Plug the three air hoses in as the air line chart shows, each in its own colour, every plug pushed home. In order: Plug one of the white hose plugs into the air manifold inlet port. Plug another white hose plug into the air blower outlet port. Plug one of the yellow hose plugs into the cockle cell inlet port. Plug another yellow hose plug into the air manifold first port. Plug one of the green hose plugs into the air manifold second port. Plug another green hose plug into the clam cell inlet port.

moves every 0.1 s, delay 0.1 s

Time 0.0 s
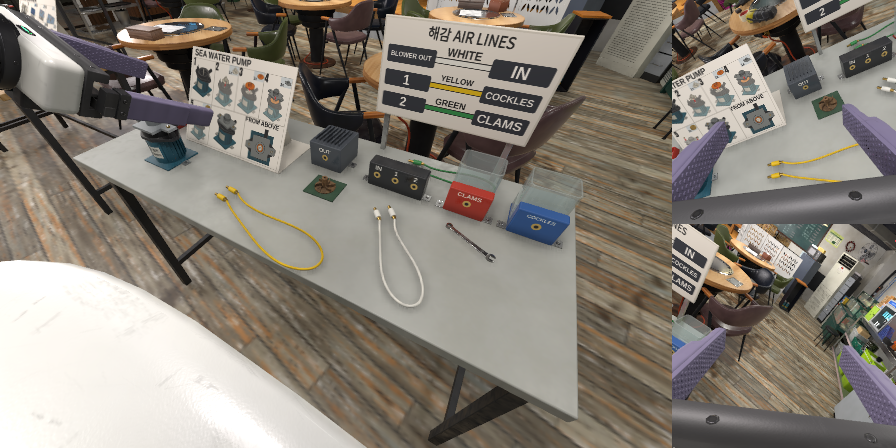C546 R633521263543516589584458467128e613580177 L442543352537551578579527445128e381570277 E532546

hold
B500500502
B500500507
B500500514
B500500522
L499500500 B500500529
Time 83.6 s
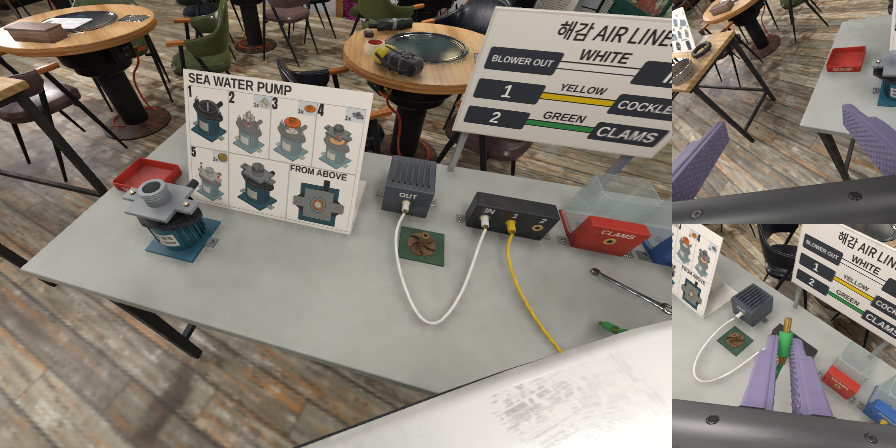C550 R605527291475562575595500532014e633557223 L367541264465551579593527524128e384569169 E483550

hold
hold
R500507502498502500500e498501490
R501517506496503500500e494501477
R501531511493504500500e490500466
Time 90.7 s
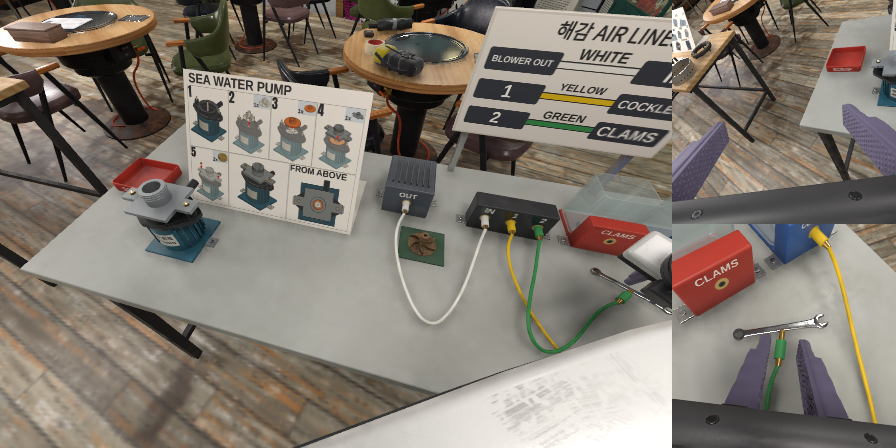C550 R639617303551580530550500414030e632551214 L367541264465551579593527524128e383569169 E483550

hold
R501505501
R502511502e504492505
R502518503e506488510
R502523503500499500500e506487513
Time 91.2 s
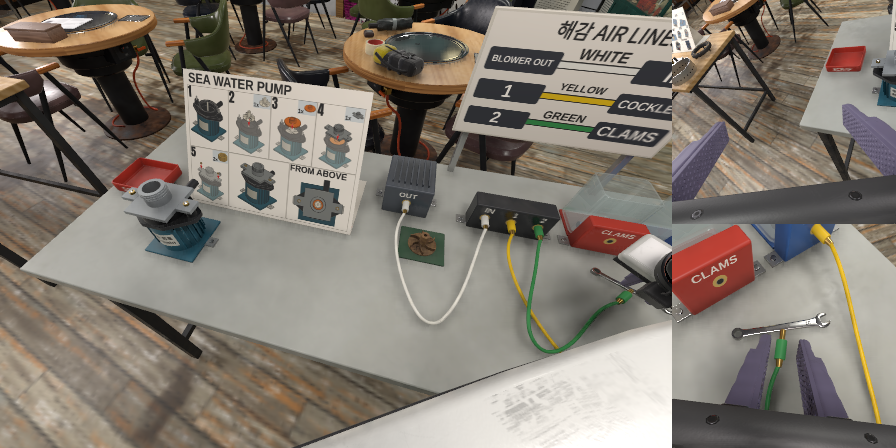C550 R640620304551580530550500414030e633550216 L367541264465551579593527524128e383569169 E483550

R502520502e505488513
R501515501e505487513
R500510500500500501500e504488510
R500506500e502493506
Re501497503
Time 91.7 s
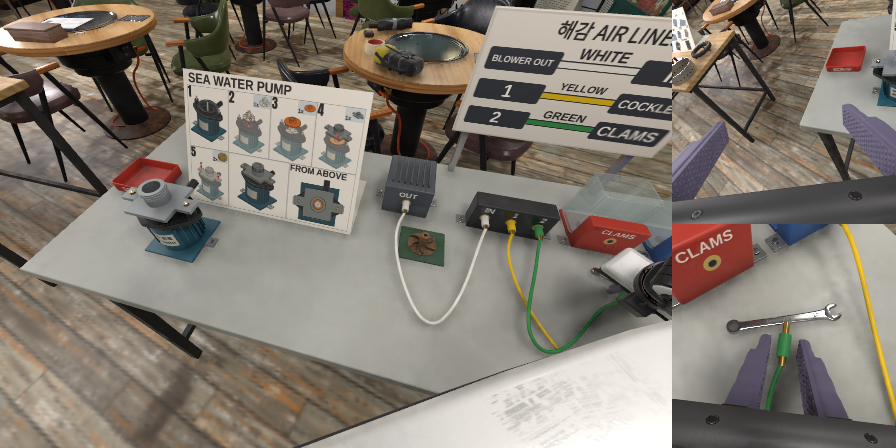C550 R641629305551581530551500414030e636543223 L367541264465551579593527524128e384569169 E483550

hold
R500500500
R500500500500500500470
hold
hold
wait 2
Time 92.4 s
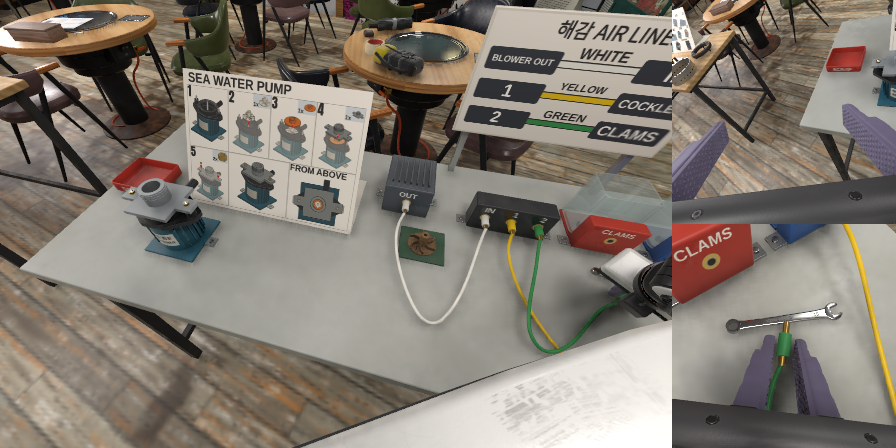C550 R641629304551581530551500414014e636542223 L367541264465551579593527524128e383568169 E483550

hold
hold
hold
R500496500
R500490500500499500500
R500479501501495501500
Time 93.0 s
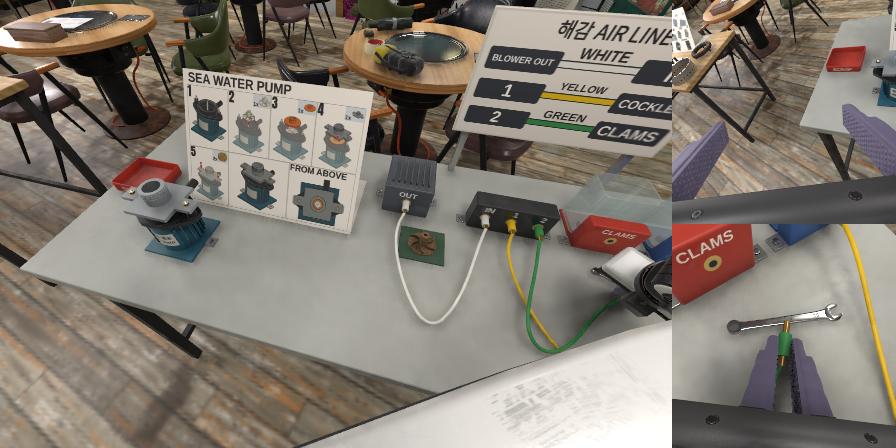C550 R641628305551581530551500414014e636542223 L367541264465551579593527524128e383568169 E483550

R499467502502490502500
R499459504504483504500e486486457
R499458508505477506500e482481454 Le500500501
R500474511506474507500
R501496513506474507500
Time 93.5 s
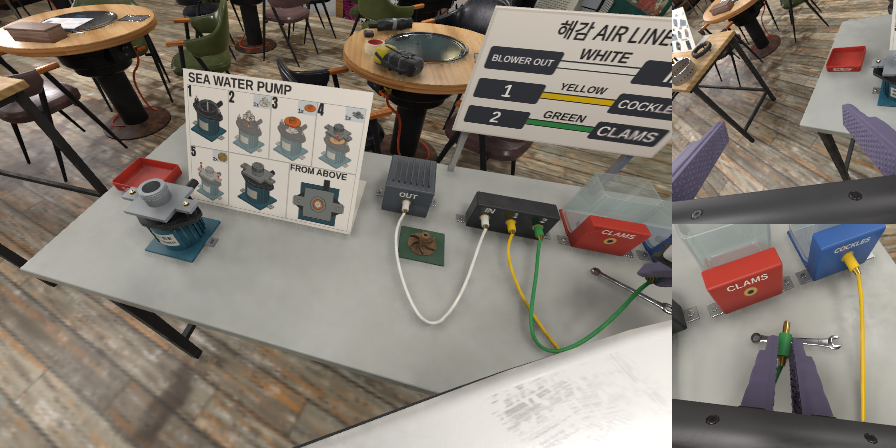C550 R640609307532582548574510433014e630535206 L367541264465551579593527524128e383569170 E483550

R502514515505477507500
R501525516503480506500
R502526517503482505500e511499524
R504520521502486504500e511513524
R504512522501490503500
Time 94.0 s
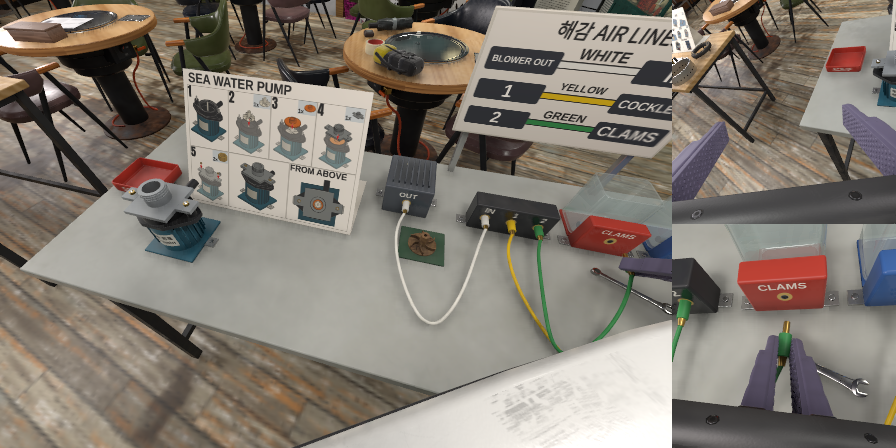C550 R641618316501579561592524467014e631528209 L367541264465551579593527524128e383569169 E483550

R502505515500494501500
R501501507
R500500502500500500500
hold
hold
R500500503
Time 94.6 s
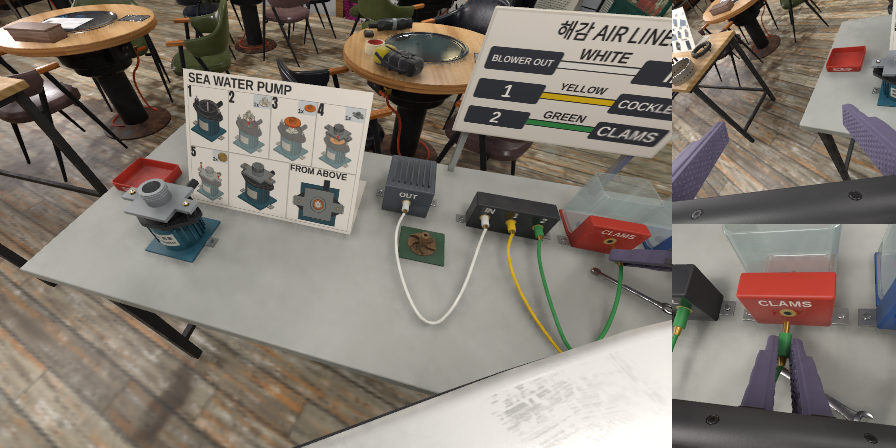C550 R642620322495579561593526474014e634533215 L367541264465551579593527524128e383569169 E483550

R501499506
R502499508
R502500508
R502500508501500500500
R502499509
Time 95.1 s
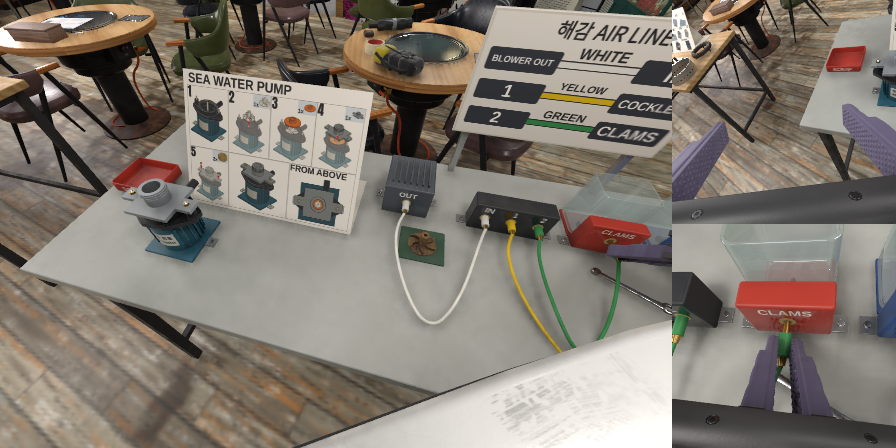C550 R643620325495579561593526474014e635534218 L367541264465551579593527524128e383569169 E483550

R503499511502501499500
R504499514503501499500
R504498512504501499500
R504499513506501498500
R504499513507502498500
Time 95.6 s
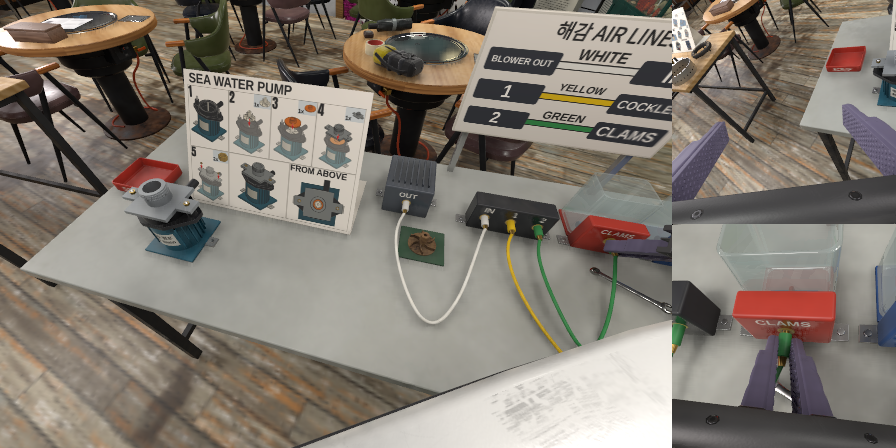C550 R644621328495579562593526474014e636534221 L367541264465551579593527524128e384569170 E483550

R502498508
R501498505502500499500
R500498502498499500500
R500498500
R499499499
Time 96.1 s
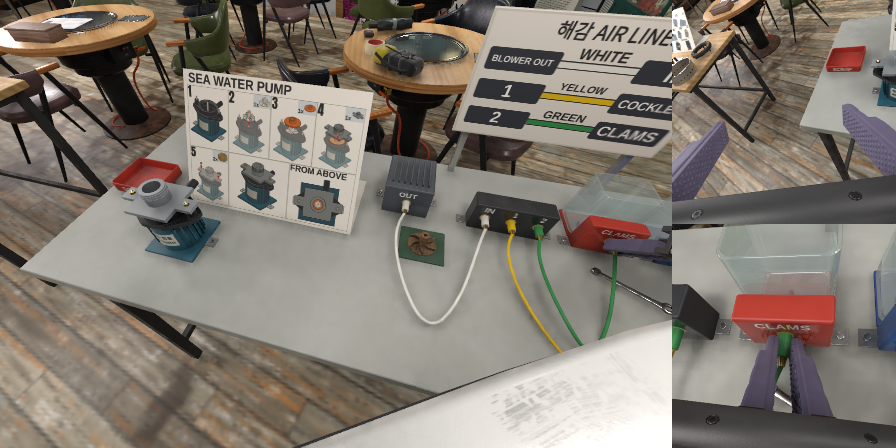C550 R644620329496578563593525474014e636534220 L367541264465551579593527524128e383569169 E483550

R499499499
hold
hold
R499499500
R500499501500500501513
hold
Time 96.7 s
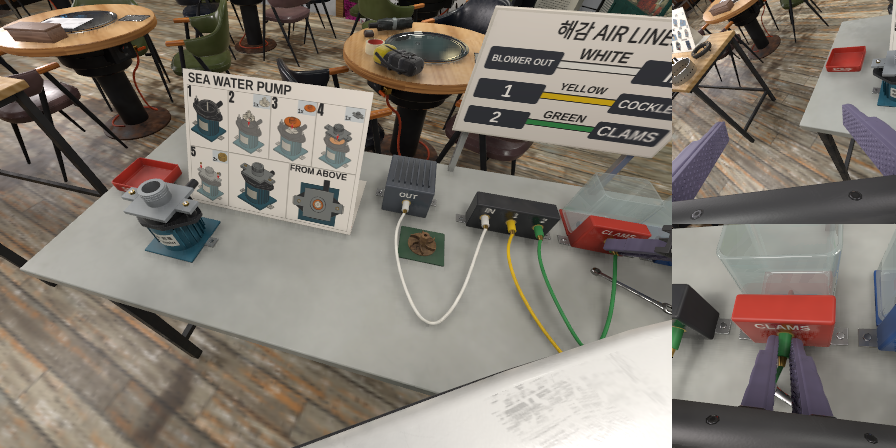C550 R644621329497578563593525474014e636533220 L367541264465551579593527524128e383569169 E483550

R500499501
hold
hold
hold
hold
R501497498
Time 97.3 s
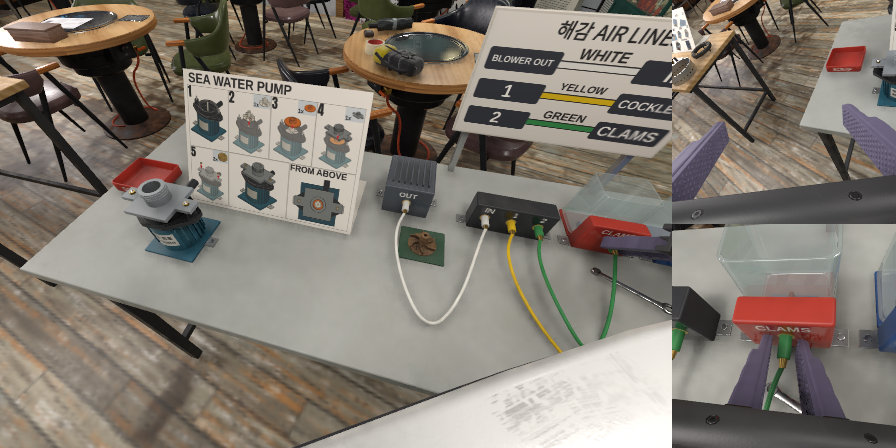C550 R644620329496578563593526474027e636534220 L367541264465551579593527524128e383569169 E483550

R501492495
R501485490e496498485
R501477485e493497477
R500470478e490493472
R498465473e486491466
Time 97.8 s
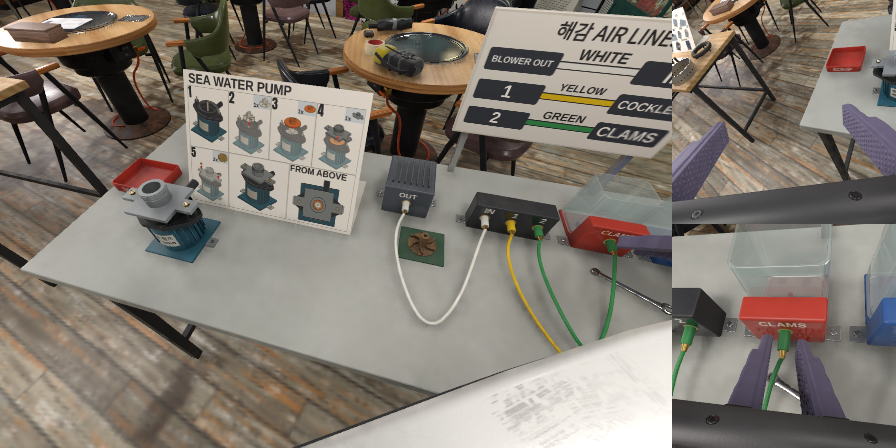C550 R644612324496577563593526474027e634533214 L367541264465551579593527524128e384569169 E483550

R496462470
R494464469
R495473476
R497483486
R499493494
